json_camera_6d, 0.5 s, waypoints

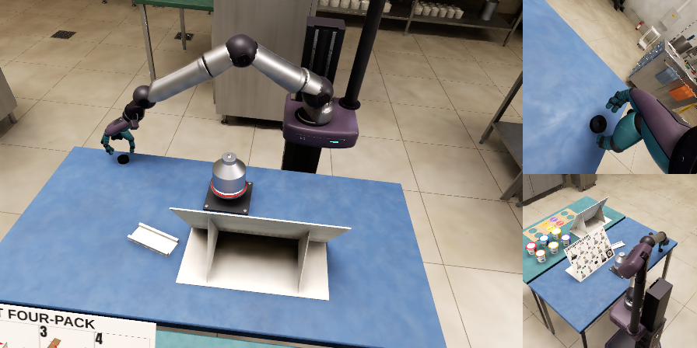R -504 -88 1270, -7 73 68, -99 3 -13, 55, tips 15 12 124, 24 82 126, 7 81 125, -10 40 66, -21 39 59. Base. Camera 893, 7 -73 -68
{"arm": {"position": [-0.504, -0.088, 1.270], "rotation": [0.111, 0.687, -0.718, -0.992, 0.029, -0.125], "gripper": 0.055, "thumb": [0.015, 0.012, 0.124], "index": [0.024, 0.082, 0.126], "middle": [0.007, 0.081, 0.125], "ring": [-0.010, 0.040, 0.066], "little": [-0.021, 0.039, 0.059]}, "base": [0.000, 0.000, 0.000]}

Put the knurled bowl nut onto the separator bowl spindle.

{"arm": {"position": [-0.508, -0.062, 1.294], "rotation": [0.111, 0.687, -0.718, -0.992, 0.030, -0.125], "gripper": 0.055, "thumb": [0.015, 0.012, 0.124], "index": [0.024, 0.082, 0.126], "middle": [0.006, 0.082, 0.125], "ring": [-0.010, 0.040, 0.066], "little": [-0.022, 0.039, 0.059]}, "base": [0.000, 0.000, 0.000]}
